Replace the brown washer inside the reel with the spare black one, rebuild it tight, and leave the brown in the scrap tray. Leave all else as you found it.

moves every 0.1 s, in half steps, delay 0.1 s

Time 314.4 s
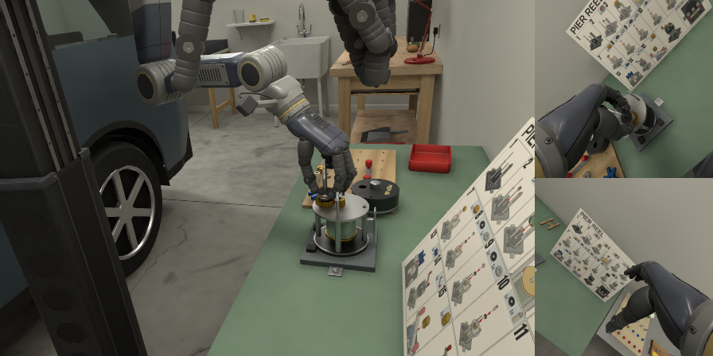C524 R500509314500600500600500492096t515488623i521606624m504606625r487607622l472604602e421513311 L519577406502600499414502551023t515472625i524435625m506435625r490460566l479461559e437536471

Lt500495499i499501500m500501500
Lt500493499r500500498l500500498
Lt500492498m500502499r500500497
Lt500495499i500501499l500500498
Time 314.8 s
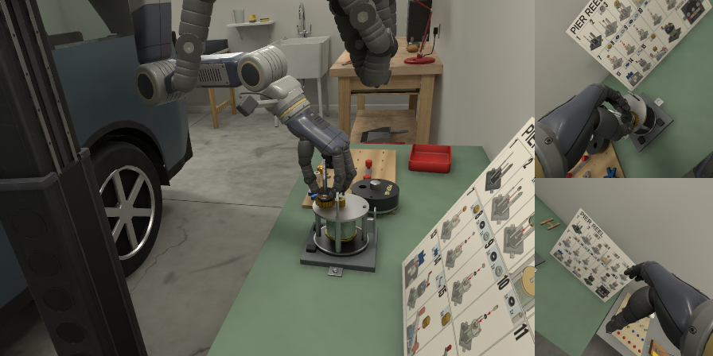C524 R500509314500600500600500492096t515488623i521606624m504606625r487607622l472604602e421513311 L519577406502600499414502551022t515472625i524435626m506435626r490460565l479461558e437536471

Li500502499r500499498l500500498
hold
L499498501
L499494501
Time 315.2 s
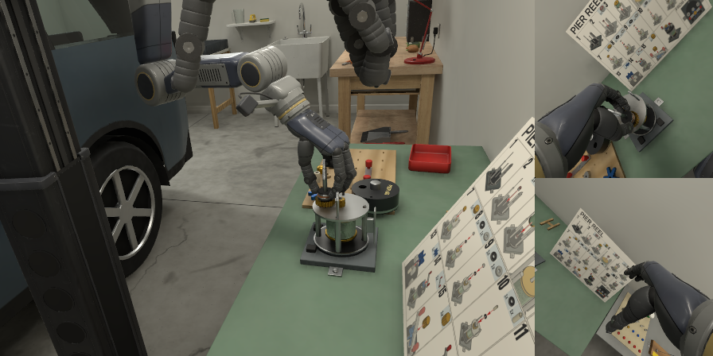C524 R500509314500600500600500492096t515488623i521606624m504606625r487607622l472604602e421513311 L519577406502600499414502551022t515472625i524435625m507435625r490459562l478461556e437536471

L497484503
L497474503
L497466503
L499466501
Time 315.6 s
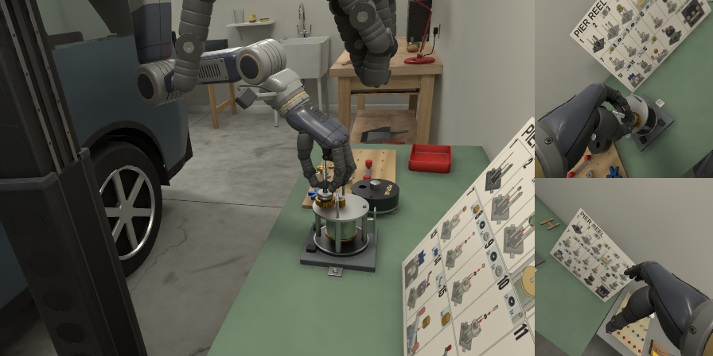C524 R500509314500600500600500492096t515488623i521606624m504606625r487607622l472604602e421513311 L519573406502600499414503551022t515472625i524435625m507435625r490459562l478461556e437536471

L499474501
L499484501
hold
hold
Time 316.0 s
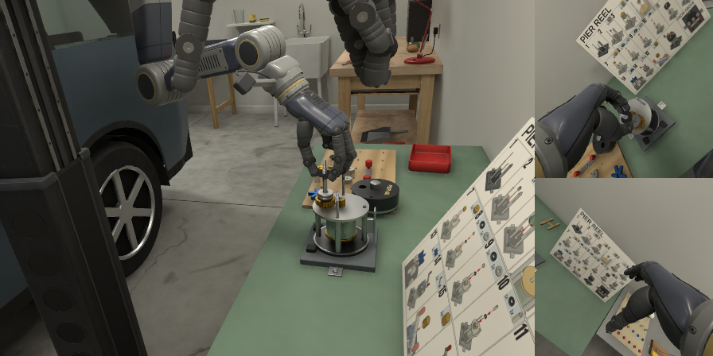C524 R500509314500600500600500492096t515488623i521606624m504606625r487607622l472604602e421513311 L519568406502600499414503551022t515472625i524435625m507435625r490459562l478461556e437536470

hold
L497488503
L497476503
L499464501
L499458501
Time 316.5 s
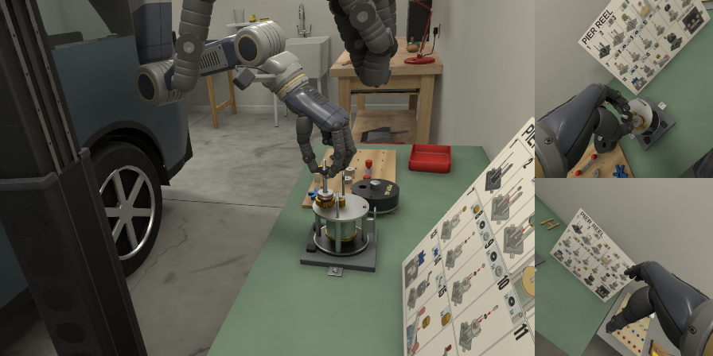C524 R500509314500600500600500492096t515488623i521606624m504606625r487607622l472604602e421513311 L519566406502600499414503551022t515472625i524435625m507435625r490459562l478461556e438536469

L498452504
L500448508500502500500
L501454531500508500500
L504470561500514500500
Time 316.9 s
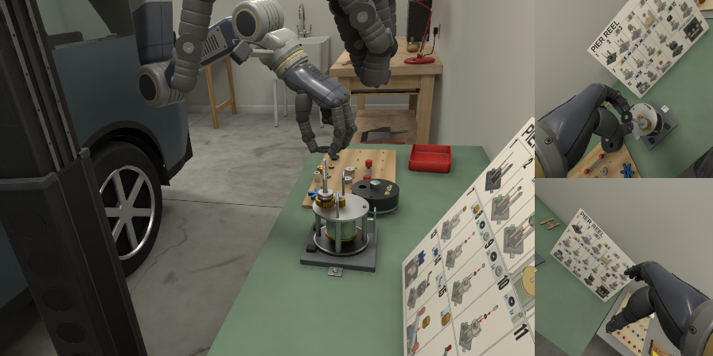C524 R500509314500600500600500492096t515488623i521606624m504606625r487607622l472604602e421513311 L519556406502600499415503552022t515472625i524435625m507435625r490459562l478461556e439536465

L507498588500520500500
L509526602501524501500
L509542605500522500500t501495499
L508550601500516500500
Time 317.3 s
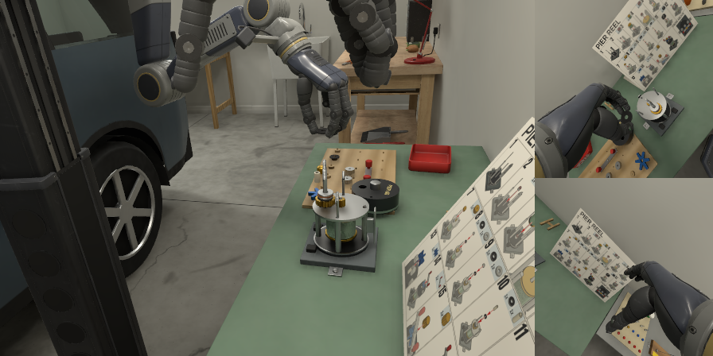C524 R500509314500600500600500492096t515488623i521606624m504606625r487607622l472604602e421513311 L521555423502600499423502563022t515472625i524435625m507435625r490459562l478461556e437536470

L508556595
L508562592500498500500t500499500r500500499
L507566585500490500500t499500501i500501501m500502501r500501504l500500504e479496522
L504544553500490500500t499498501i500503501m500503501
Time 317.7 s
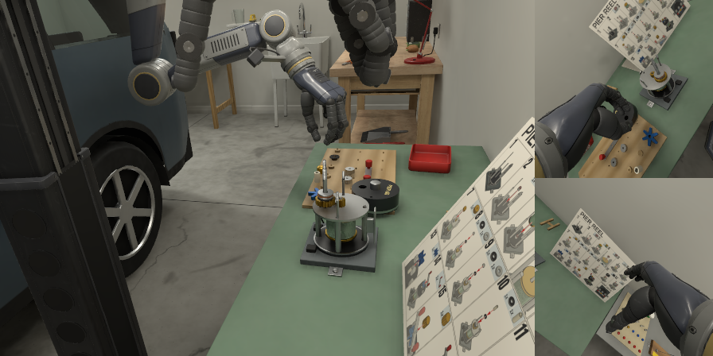C524 R500509314500600500600500492096t515488623i521606624m504606625r487607622l472604602e421513311 L523567444502600498427502568016t516467624i524437625m507437624r490459562l478461556e431536474

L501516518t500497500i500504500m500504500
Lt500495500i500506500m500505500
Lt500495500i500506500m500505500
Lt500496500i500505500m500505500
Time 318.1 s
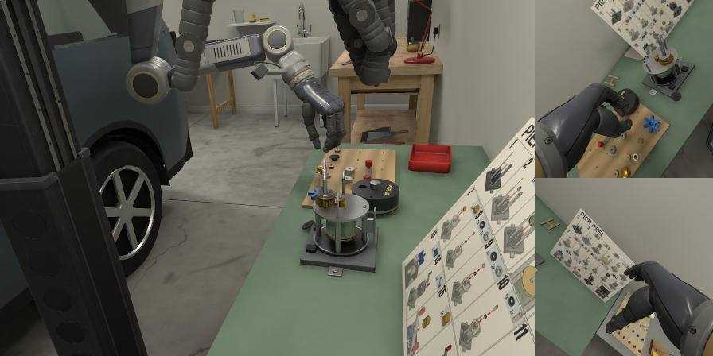C524 R500509314500600500600500492096t515488623i521606624m504606625r487607622l472604602e421513311 L524573451501600498424502565009t515465624i524441625m507441625r490460566l478461560e429535476

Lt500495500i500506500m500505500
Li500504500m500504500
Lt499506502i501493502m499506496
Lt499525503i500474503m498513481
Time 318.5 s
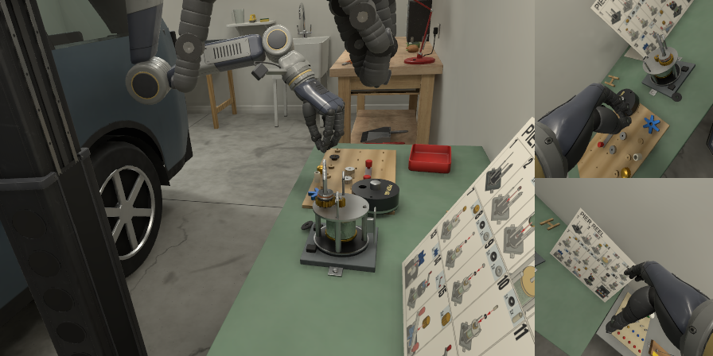C524 R500509314500600500600500492096t515488623i521606624m504606625r487607622l472604602e421513311 L524573451502600499424502565000t515459625i524448626m507447625r490460566l478461560e429535476

Lt501535502i496459501m499513462
Lt501536499i492459497m500505460
Lt501531496i493472495m501498473
Lt500520496i495486496m501497489
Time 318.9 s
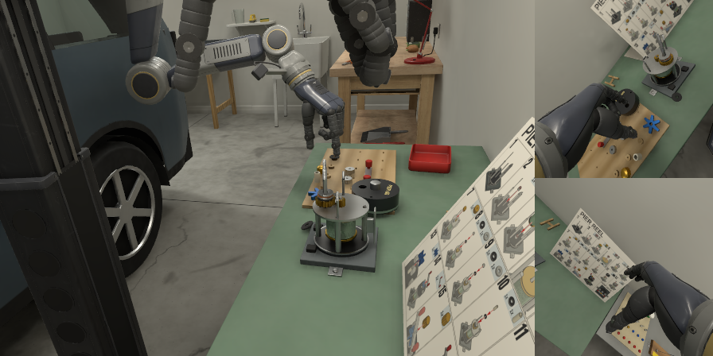C524 R500509314500600500600500492096t515488623i521606624m504606625r487607622l472604602e421513311 L524573451502600499424502565042t515492627i521408628m505462588r490460566l478461560e429535476

Li497495498m501498496
Lm501498497
L497500500499498501500t500492501i499506502m500498497
L494502497497492500500t500489501i500511501
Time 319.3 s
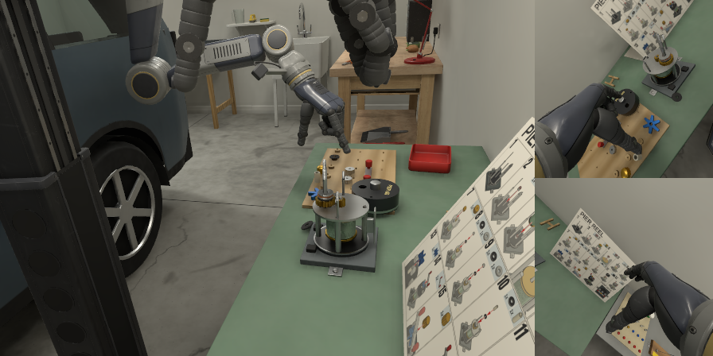C524 R500509314500600500600500492096t515488623i521606624m504606625r487607622l472604602e421513311 L524573451501600498424502564070t515511623i515395624m506457576r490460566l478461560e429535476

L491504490496484501500t500487500i500512501
L485510481493474501500t500490496i500511496
L483516475491468502500t500489490i500511489
L483520475491464502500t500488484i501513483
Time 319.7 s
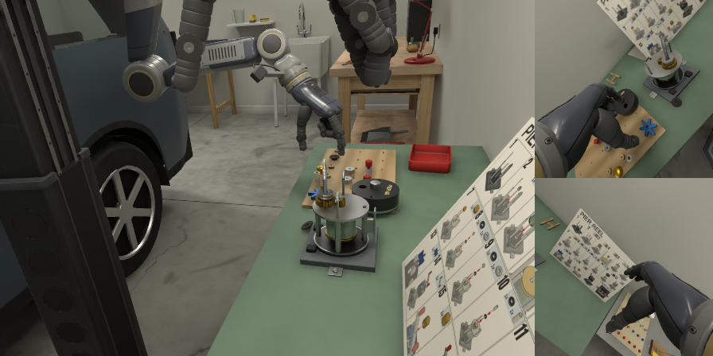C524 R500509314500600500600500492096t515488623i521606624m504606625r487607622l472604602e421513311 L522574448501600495416503555049t516497624i515409625m506456574r490460566l478461560e426534481

L484518477492462500500t500490486i501511486
L484518477490462498500t500494495i500503498
L484520477489462499500t500498499i499500500m500500498r500500499l501500498
L486520478489464499500t500498498i500502498m501500500r500500501l501500500
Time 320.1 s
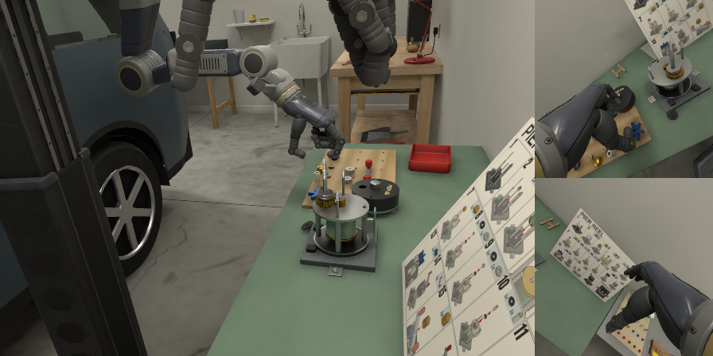C524 R500509314500600500600500492096t515488623i521606624m504606625r487607622l472604602e421513311 L518579441503599489404506526029t516483609i516423611m506456574r490460566l478461560e420532487

L485520481490464498500i500502496m500500501r500500501
L485520481490462498500t500498498i500502498m500500501r500500501
L485520481490462498500i500501500
L485520481492462497500t500499500i500502500m500500498r500500498l500500498
